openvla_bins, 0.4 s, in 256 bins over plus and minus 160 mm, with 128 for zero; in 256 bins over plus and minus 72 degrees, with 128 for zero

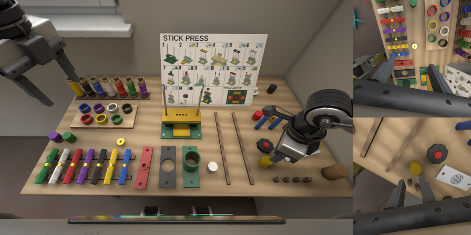R 308 112 441, 8 62 78, 63 -64 44, 30. L -261 -66 322, 0 58 82, 34 -77 54, 69. Base. Head 0 55. Camera 536, 0 -57 -82

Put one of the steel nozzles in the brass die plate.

149 173 132 127 134 135 62 128 128 128 128 128 128 161 128 128 128 128 128
